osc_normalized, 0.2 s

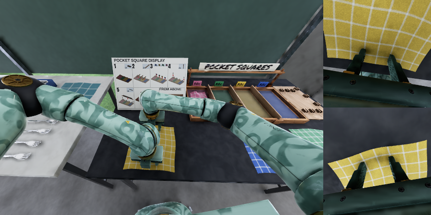R 484 -13 820, 1 -1 -100, -20 -98 1, 50. L 322 19 818, 0 0 -100, -22 -98 0, 50. Base. Head -8 47. Camera 169 -11 1315, 68 -9 -73, -14 -99 0

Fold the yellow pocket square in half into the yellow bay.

[0.003, 0.000, -0.017, 0.000, 0.000, 0.000, 0.08, -0.004, 0.001, -0.010, 0.000, 0.000, 0.000, 0.09, 0.000, 0.000, 0.000, 0.000, 0.000]
